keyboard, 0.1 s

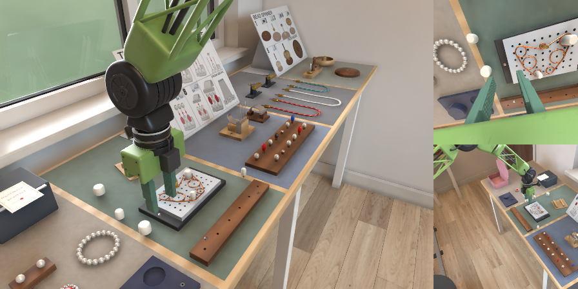R -116 393 453, 0 100 0, 55 0 84, 42. Camera 446, -1 50 86, 100 2 0

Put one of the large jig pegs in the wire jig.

> a8 f1 s7 z4
